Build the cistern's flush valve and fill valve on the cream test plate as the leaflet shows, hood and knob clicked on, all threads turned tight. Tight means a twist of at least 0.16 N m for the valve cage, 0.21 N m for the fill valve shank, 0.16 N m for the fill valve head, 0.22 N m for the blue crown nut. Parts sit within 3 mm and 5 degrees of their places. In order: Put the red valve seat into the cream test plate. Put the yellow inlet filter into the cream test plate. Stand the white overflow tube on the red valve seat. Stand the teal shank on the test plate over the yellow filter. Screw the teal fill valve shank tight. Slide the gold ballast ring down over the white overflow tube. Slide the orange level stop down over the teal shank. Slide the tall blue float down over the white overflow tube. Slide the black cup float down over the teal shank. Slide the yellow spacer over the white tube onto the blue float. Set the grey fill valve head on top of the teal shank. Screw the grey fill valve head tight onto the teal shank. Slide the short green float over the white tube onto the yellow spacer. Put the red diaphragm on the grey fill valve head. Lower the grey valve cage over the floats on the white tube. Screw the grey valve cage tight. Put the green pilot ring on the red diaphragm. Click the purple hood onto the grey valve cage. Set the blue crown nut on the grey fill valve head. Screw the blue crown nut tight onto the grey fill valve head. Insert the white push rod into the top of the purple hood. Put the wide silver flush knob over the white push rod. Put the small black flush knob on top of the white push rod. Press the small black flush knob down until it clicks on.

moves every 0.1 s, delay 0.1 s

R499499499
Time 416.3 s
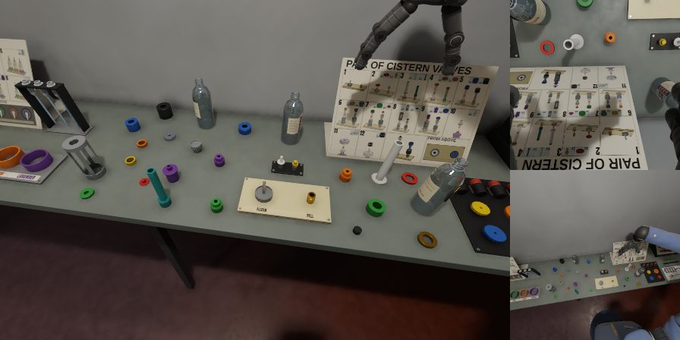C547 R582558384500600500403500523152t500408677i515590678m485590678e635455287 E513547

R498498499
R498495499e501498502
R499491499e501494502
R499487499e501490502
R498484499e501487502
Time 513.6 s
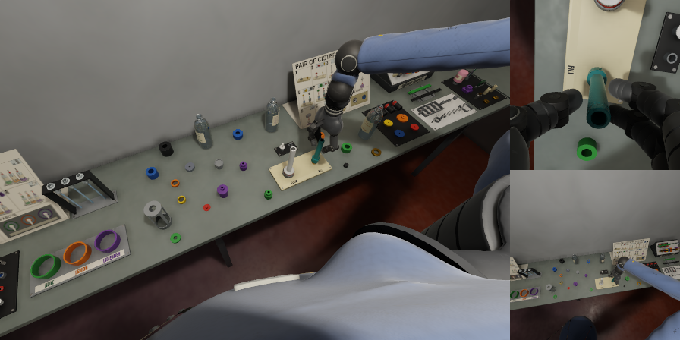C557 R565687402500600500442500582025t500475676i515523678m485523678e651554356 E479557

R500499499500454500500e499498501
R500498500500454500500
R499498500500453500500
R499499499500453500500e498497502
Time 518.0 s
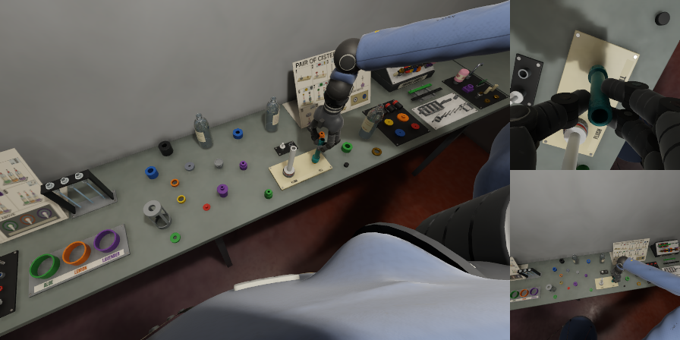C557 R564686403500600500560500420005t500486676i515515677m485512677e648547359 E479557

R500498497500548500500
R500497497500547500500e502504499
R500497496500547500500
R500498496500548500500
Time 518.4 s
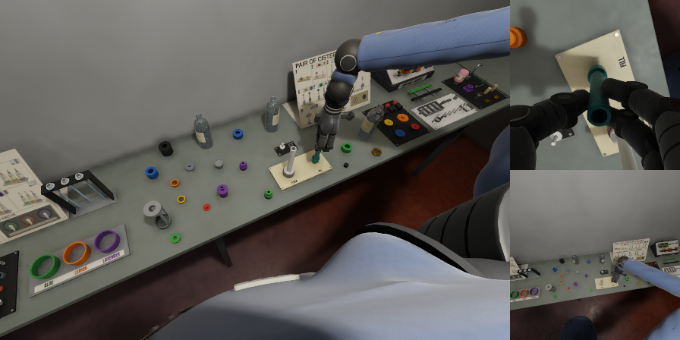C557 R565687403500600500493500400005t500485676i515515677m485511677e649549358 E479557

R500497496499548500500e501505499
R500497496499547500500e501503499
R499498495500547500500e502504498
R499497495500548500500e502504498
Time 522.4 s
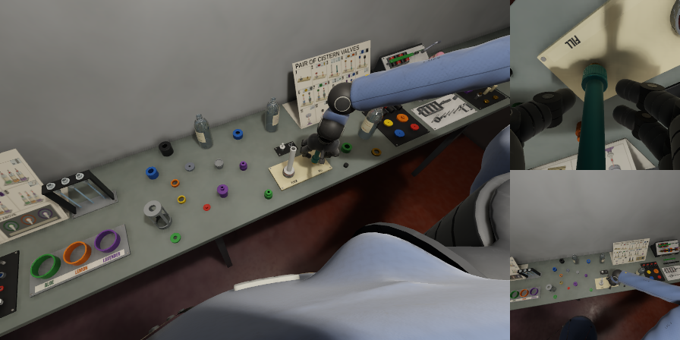C557 R564702402507594534402501517040t500468677i515531678m485531678e650561357 E479557

R502517498505481501500e518503481
R501511499503488501500e511502488
R499505500501495501500
hold
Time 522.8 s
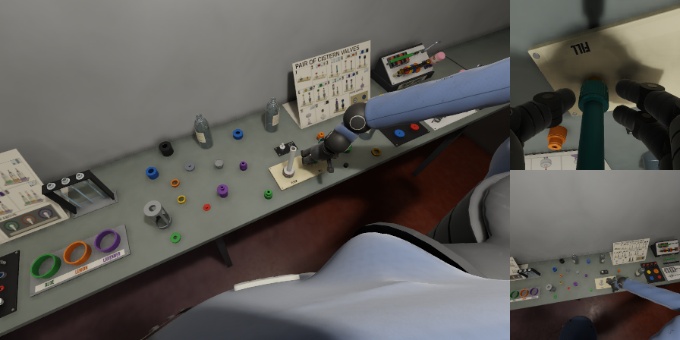C557 R565710402496591540401501489040t500468677i515531678m485531678e656563350 E479557

R499499499
hold
hold
Rt500505500i500497501m500497501
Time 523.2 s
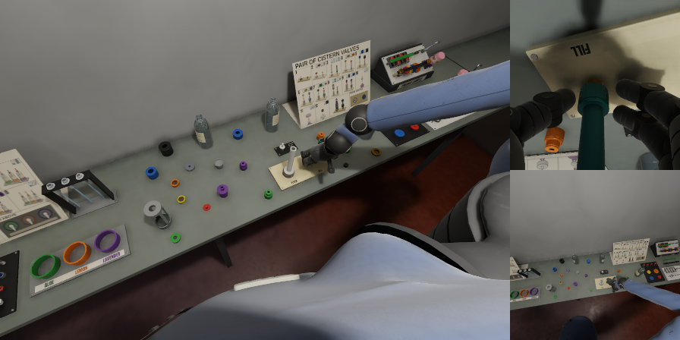C557 R565711402495591540401500488040t500468677i515531678m485531678e656563349 E479557

Ri500496501m500496501
Rt500506500i500496500m500495500
Rt500506500i500494500m500494500
Rt500500499i500494500m500494500
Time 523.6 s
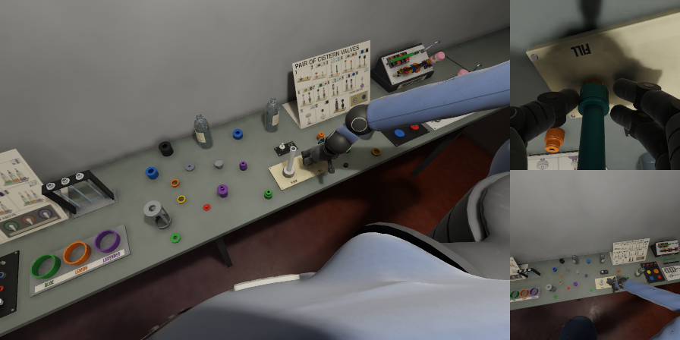C557 R565711402495591540401500488033t500472677i515527678m485527678e656563349 E479557

Ri500495500m500494500
Ri500494500m500494500
Ri500494500m500494500
Rt500500501i500494500m500499500
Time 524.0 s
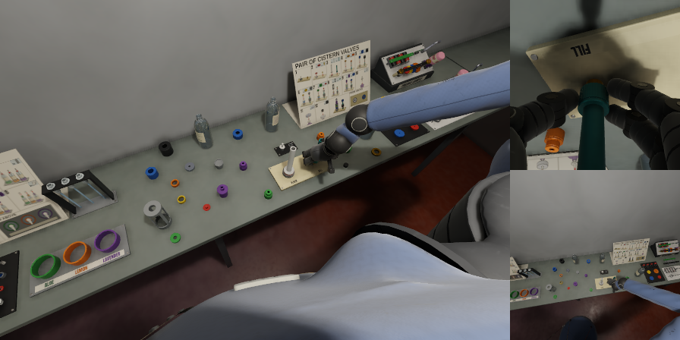C557 R565711402495591540401500488027t500472676i515521678m485521679e656563349 E479557

Rt500505499i500496498m500495498
Rt500518494i500488495m500486495
Rt500524490i500483492m500481492
R500498499500502500500t500522491
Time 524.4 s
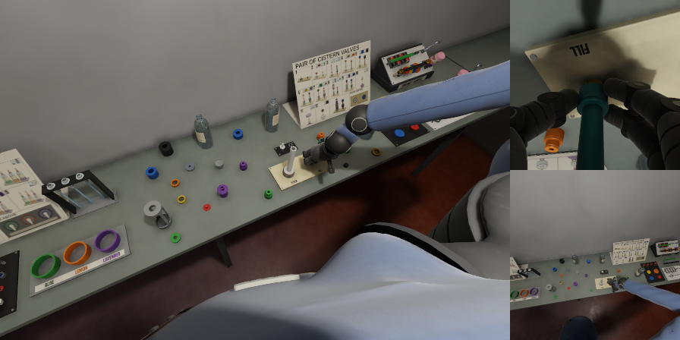C557 R565711402495591540401500488023t500473676i515518678m485519678e657563349 E479557

R499498498500513500500t500524491i500482493m500480492e494507506
R498498498500525500500t500526489i500480492m500477491e486519511
R497498499500531499500t500529487i500478491m500475489e481528515
R497497500501531499500t500530486m500474488e479531515
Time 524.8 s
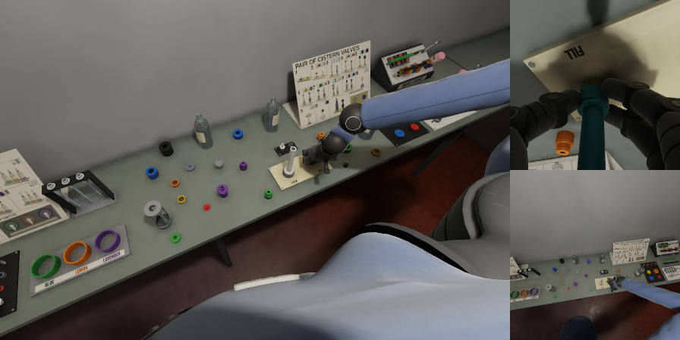C557 R565711402502592540400499506020t500475676i515516677m485518678e653567352 E479557

R498497500501520499500
Rm500473488
hold
R501497499
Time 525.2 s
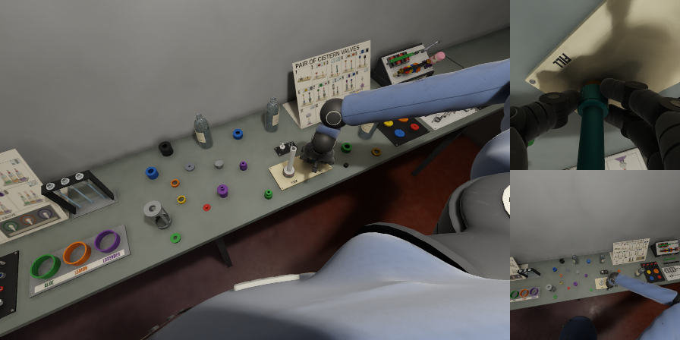C557 R564711401514591538406500534020t500474676i515514677m485518678e648575356 E479557

Rt500525489i500484493m500478491
Rt500510497i500494498m500491497
Rt500499500i500501500m500501500
Rt500498500i500502500m500502500
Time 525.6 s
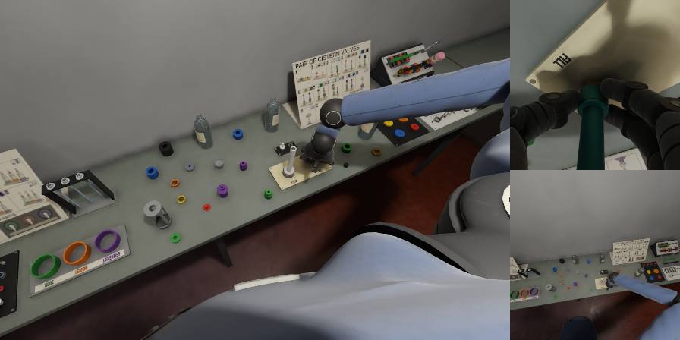C557 R564711401514591538406500534020t500474676i515515677m485519678e647575356 E479557

Rt500497500i500503500m500502500
Rt500497500i500503500m500503500
R500499499500501500500t500493500i500514500m500511499
Rt500496500i500516500m500509499
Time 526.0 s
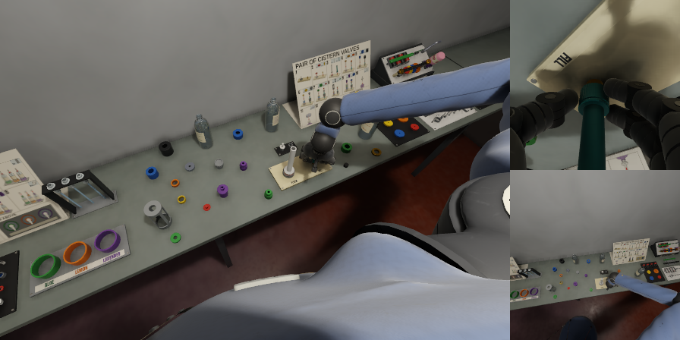C557 R565710402514591538406500535028t500470676i515519677m485522679e647575357 E479557

Rt500499500i500512500
Ri500503500m500502500
hold
R499498499
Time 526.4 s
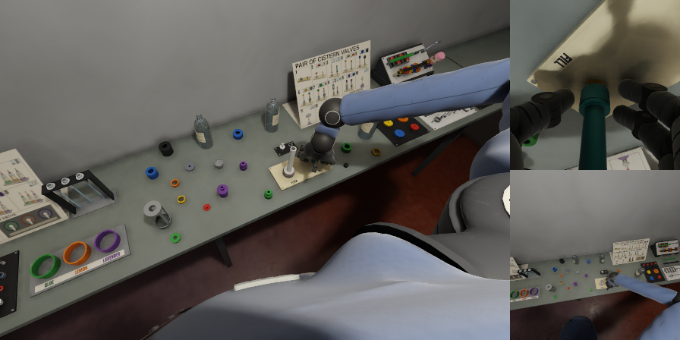C557 R565711402514591538407500536042t500467676i515533677m485531678e647575357 E479557

hold
hold
R499495499
R499490498499499500500
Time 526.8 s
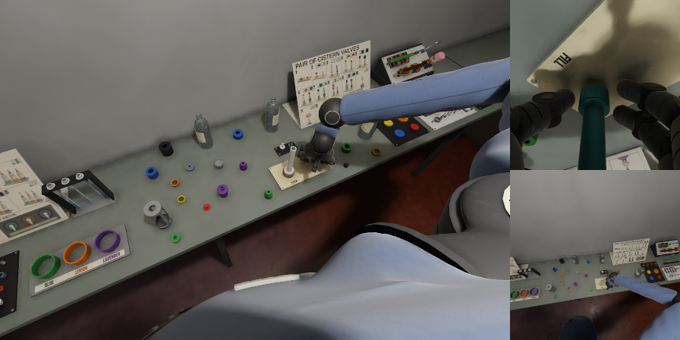C557 R565711402514591538407500536042t500467676i515532677m485531678e647575357 E479557

R500482498497498501500
R500475500495497502500
R500468501491497503500
R500461501487498504500
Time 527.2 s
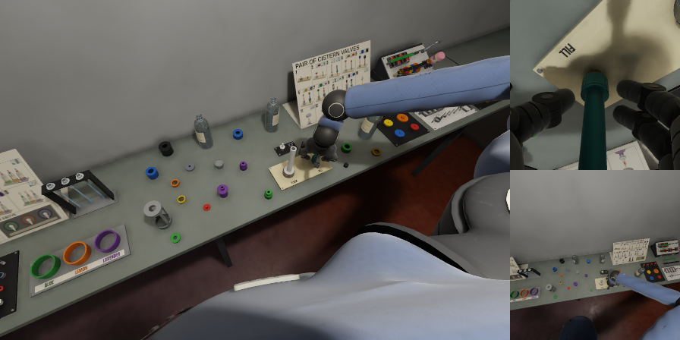C557 R565704402512593535406500533041t500467676i515532677m485531678e650571355 E479557

R500455502483499505500
R500452503481499506500
R500453502483499505500
R500460501487500504500
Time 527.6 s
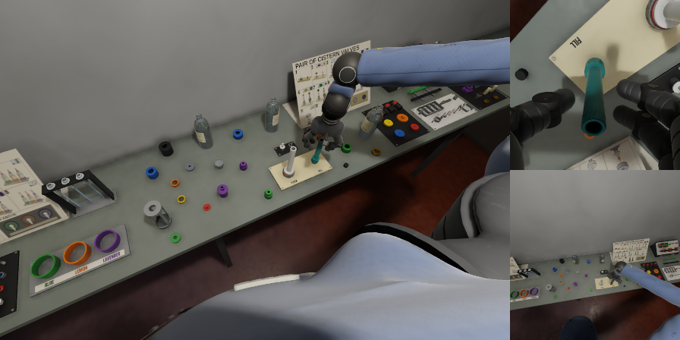C557 R565686402504599513405500530041t500467676i515531677m485531678e654563352 E479557

R499471500492501502500
R499482499
R499491499
R500496499
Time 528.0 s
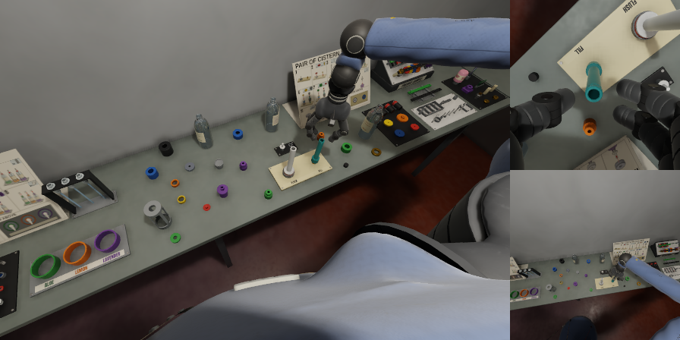C557 R565673402500600501405500531041t500467676i515531677m485531678e655559352 E479557

hold
hold
Ri500500501
Rt500492503i500508503m500509503
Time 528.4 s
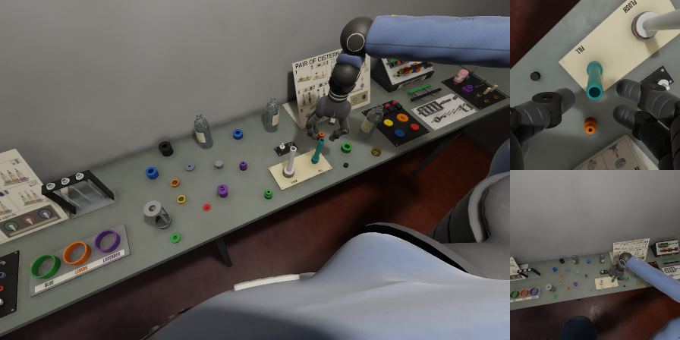C557 R565673402500600500405500531041t500467676i515531677m485531678e655559352 E479557

Rt500472506i500527505m500528505
Rt500453503i500540503m500540503
Rt500456498i500548497m500547497
Rt500468494m500534495
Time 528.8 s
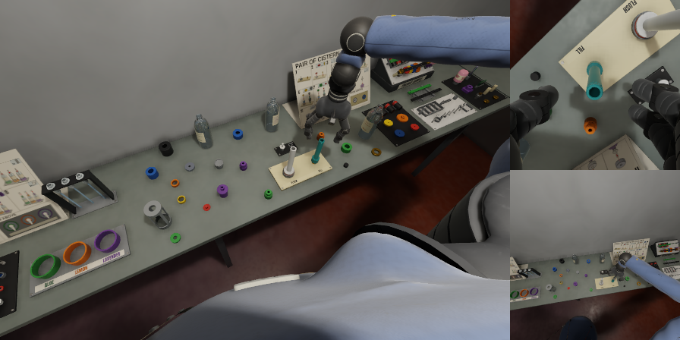C557 R565673402500600500405500531095t500440682i515557683m485557683e655559352 E479557

Ri500518496
Rm500506498
hold
Rt500504500i500496500m500496500
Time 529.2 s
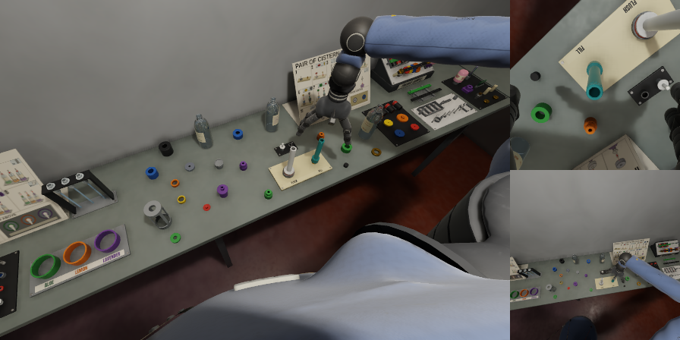C557 R565673402500600500405500531152t500408677i515590678m485590678e655559352 E479557

R502499499t500512500i500488500m500488500
R505499500t500512500m500488500e503497497
R511500501t500510499i500490499m500490499e506495494
R516501503t500507499i500490499m500489499e509499490
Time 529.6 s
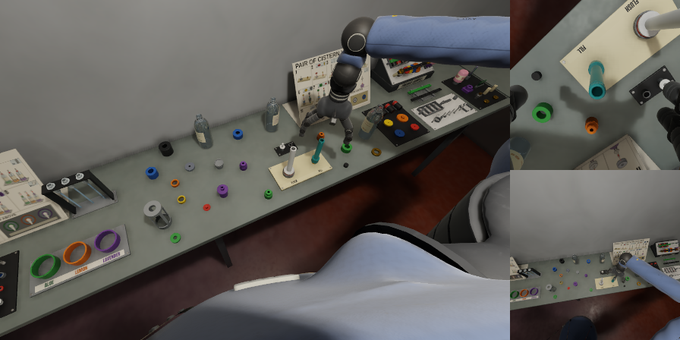C557 R566673403500600500405500531138t500419677i515579679m485579679e655558351 E479557

R522502503t500506500i500489500m500489500e511501487
R525503503t500506500i500488500m500488500e512500486
R525503504t500507500i500488500m500487500e512500486
R525503505t500508500i500488500m500488500e511498487
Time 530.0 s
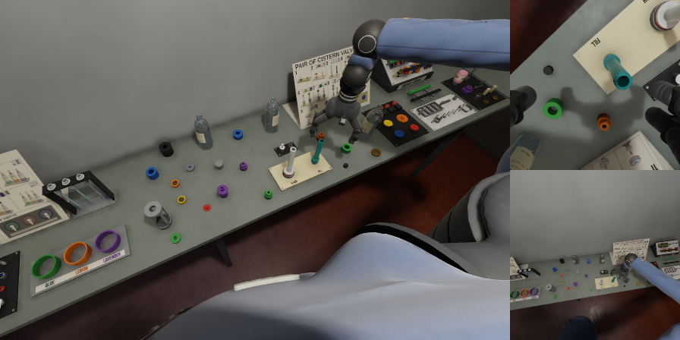C557 R575675404500600500405500531116t500427677i515566678m485566678e660558346 E479557

R525504504t500508500i500488500m500488500
R524506504t500508500i500488500m500488498
R523508503t500509500i500488495m500488493
R522510504t500509500i500488489m500488488
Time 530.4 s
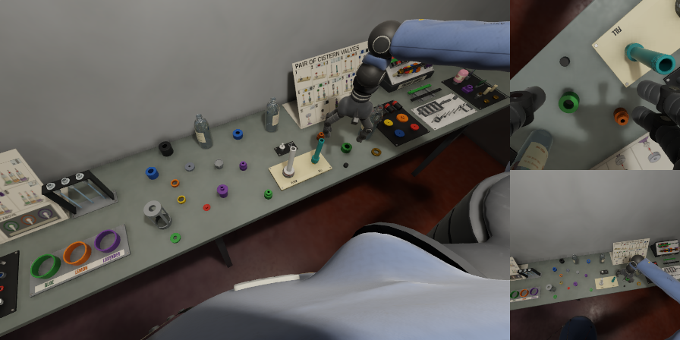C557 R586677407500600500405500531091t500437677i515551678m485550677e664557341 E479557

R522511503t500510500i500487483m500488485
R522512503t500510499i500496493m500496493
R522512503t500512491i500496493m500497494
R522512503t500512486
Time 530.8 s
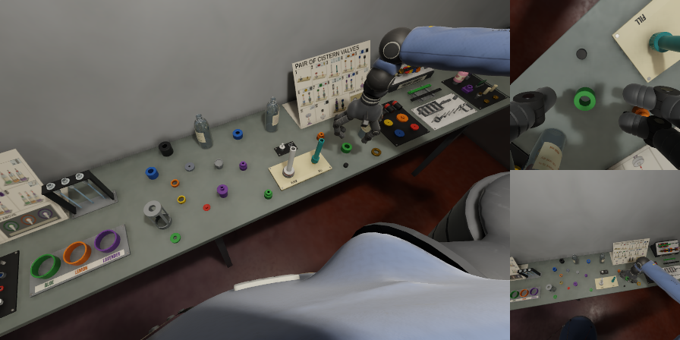C557 R596683409500600500405500531063t500449676i515536663m485535663e667558337 E479557

R522512503t500511486i500501500m500501500
R522512503t500510497i500496498m500495498
R522512503t500497504i500499499m500499500
R522512504t500499499
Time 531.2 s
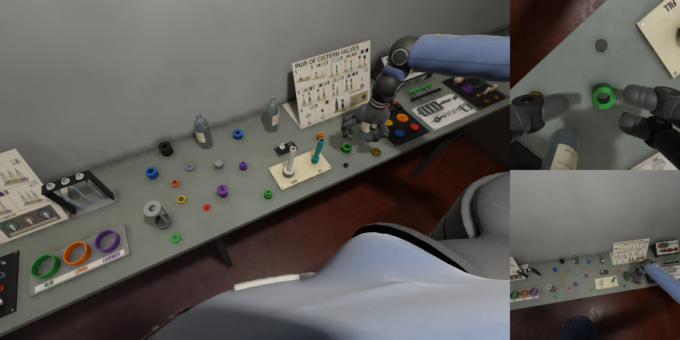C557 R606689411500600500405500531047t500465662i515534661m485534661e668558335 E479557

R522512503t500502495i500498499m500499499
R522512503t500511494i500492497m500493497
R522512503t500501497i500501500m500501500
R521512503
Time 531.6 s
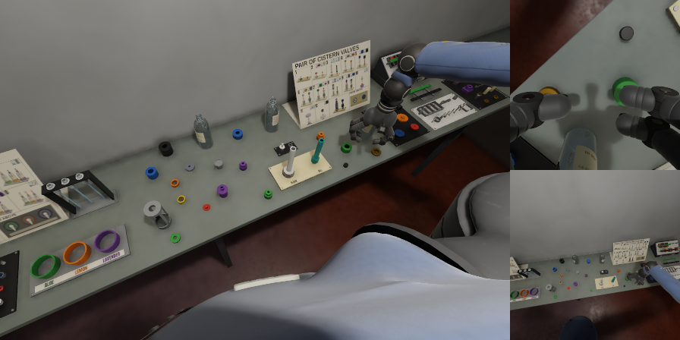C557 R616695414500600500405500531040t500468660i515530659m485530659e669559333 E479557

R522512504
R522512504
R521512503
R521511503e498501503
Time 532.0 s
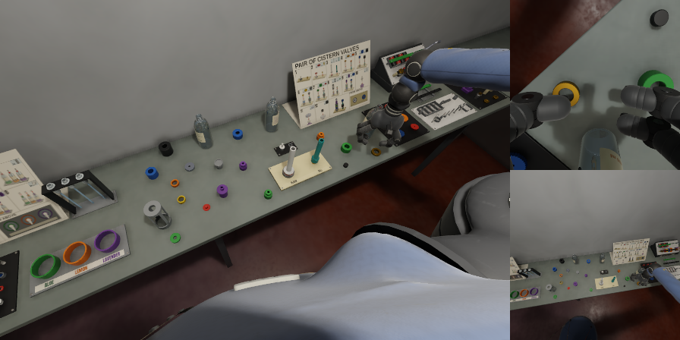C557 R626702416500600500405500531045t500466659i515533660m485533660e670560332 E479557

R519510503
R516508503
R511505501
R507502500
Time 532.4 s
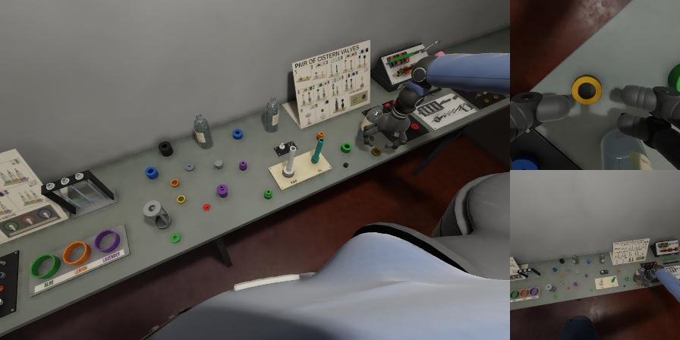C557 R635707418500600500405500531045t500465659i515533660m485533660e669561333 E479557

R503500499
hold
hold
hold
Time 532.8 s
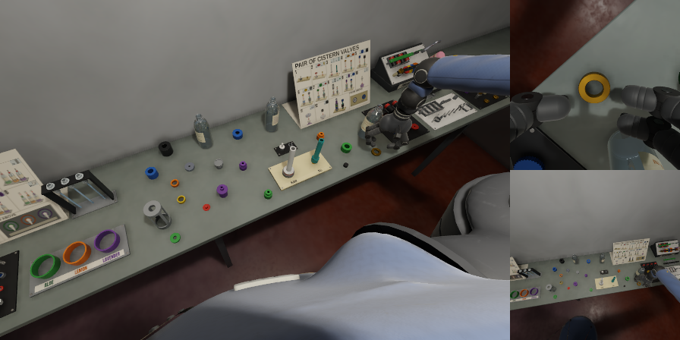C557 R637708418500600500405500531045t500465659i515533660m485533660e669561332 E479557

R499502499
R500507499
R500513500
R500518500
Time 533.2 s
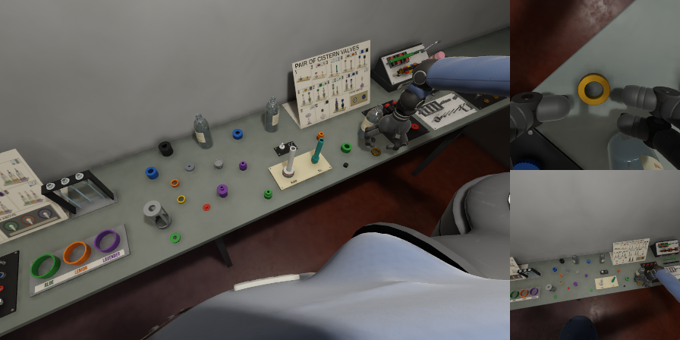C557 R637710418500600500405500531045t500465659i515533660m485533660e669562333 E479557

R500519499
R500517499501499500500
R500513499
R500509498
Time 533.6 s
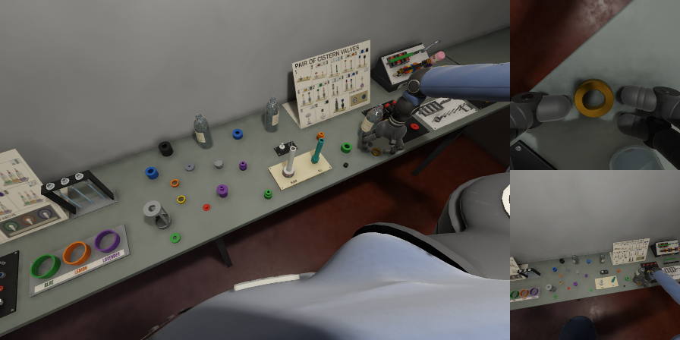C557 R637718418500600500405500530045t500465659i515533660m485533660e666565336 E479557

R499505498
R499502499500500500500
hold
hold
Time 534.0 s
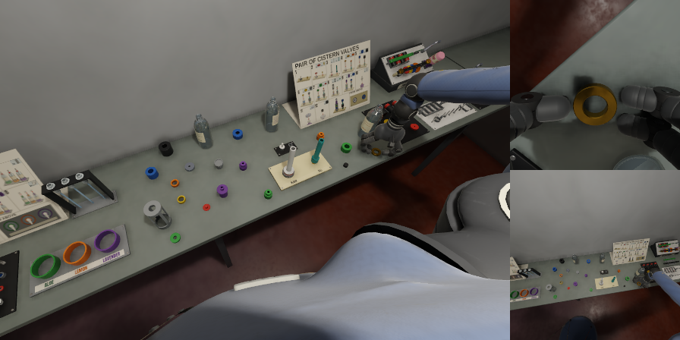C557 R637721419500600500405500530045t500465659i515533659m485533660e666566337 E479557

R499499498t500505500i500496501m500496501
R499496498t500503500
Rt500506500i500495500m500495500
R499496499i500495500m500495500
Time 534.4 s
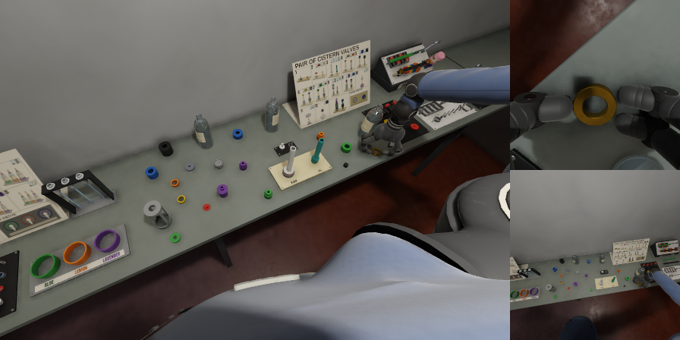C557 R637721418500600500405500530040t500468659i515531660m485530660e666566337 E479557

Rt500504500i500495500m500495500
Rt500498500i500501500m500495500
Rt500500499i500499499m500499499
Rt500503498i500497499m500498499
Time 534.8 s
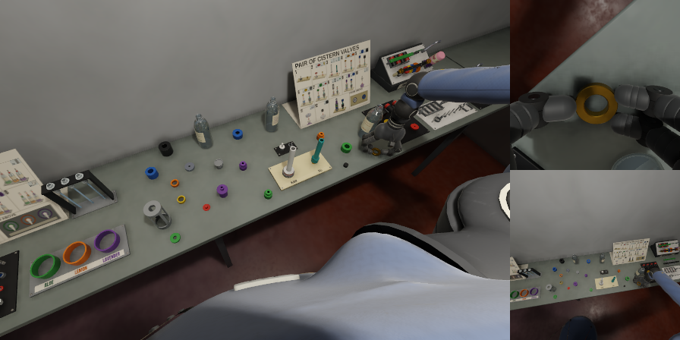C557 R637720418500600500405500530034t500470659i515527661m485526661e666566337 E479557

Rt500505497i500495498m500498498
Rt500502499i500498499m500500499
R500497498t500503500i500497500m500498500
R500495499m500498500
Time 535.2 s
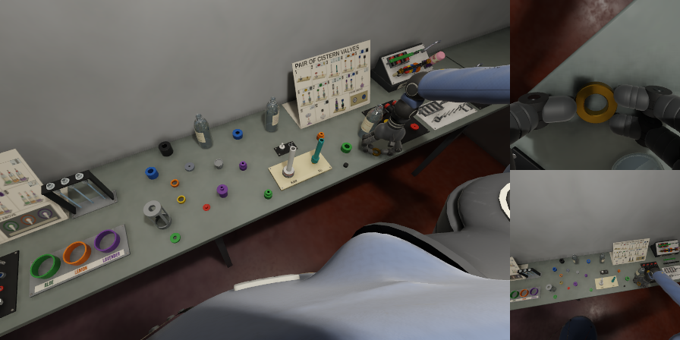C557 R637720418500600500405500530032t500471658i515526660m485525659e666566337 E479557

R499490499i500496499
R499485499t500504498i500495498m500496499
R500479499t500505498
R500476499t500506498i500494498
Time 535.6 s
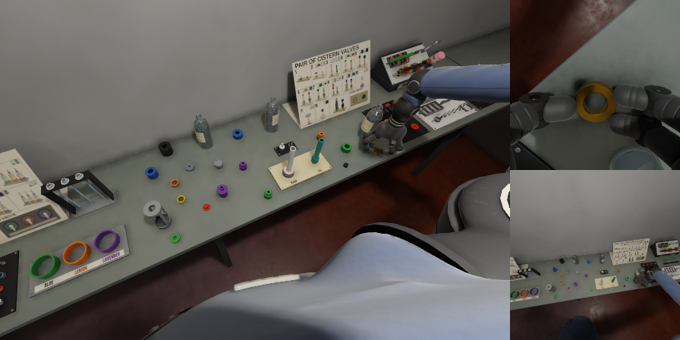C557 R637717418500600500405500530031t500472659i515526660m485525660e667565335 E479557

R499480498m500495498
R499487499t500507497i500493497
R500493499t500508497m500494498
Ri500492497
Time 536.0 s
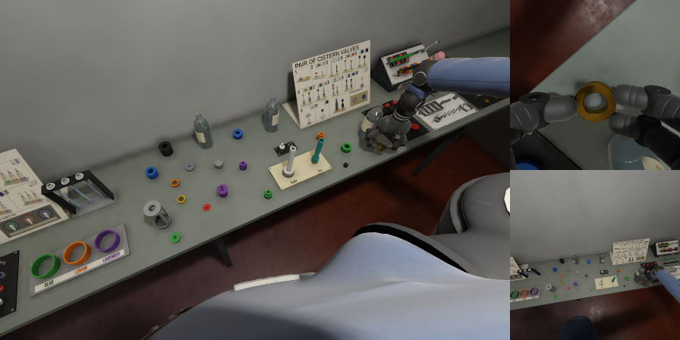C557 R637710418500600500405500530031t500472659i515526660m485525660e669562333 E479557

R499498499t500509496
hold
R498497499
R494495498
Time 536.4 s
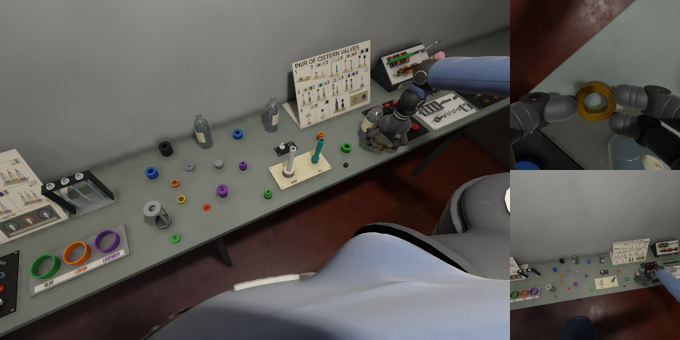C557 R637709418500600500405500530031t500472659i515526660m485525660e669562332 E479557

R489492496500499500500
R480486494500497500500e498496504
R471481492500496500500
R462476490500495499500
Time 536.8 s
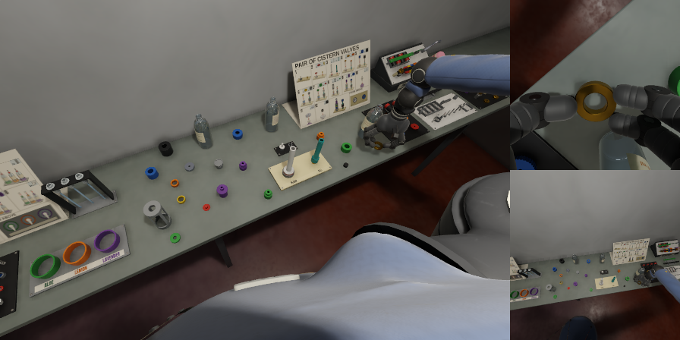C557 R632706417500600500404500528031t500472659i515526660m485525660e669561332 E479557

R456474488500495499500
R454473489499495500500
R454473489499494500500
R455472489500494500500
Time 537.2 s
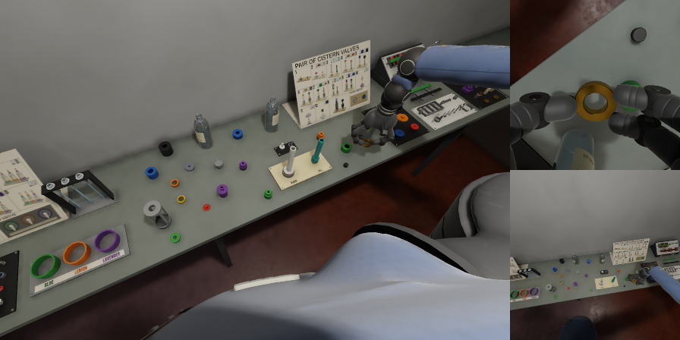C557 R615696413501600501402501521031t500472659i515526661m485525660e669559334 E479557

R455472488499494500500
R455473488499495500500e489496516
R453473488499494500500
R453475488499494500500
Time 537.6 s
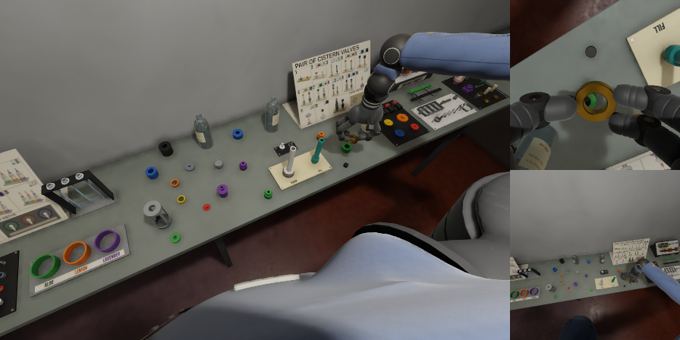C557 R595685408501600501401501512031t500472659i515526661m485525660e666558338 E479557

R453478488499494500500
R451481488500494500500
R451483488500494500500
R450485488499494500500e476498527
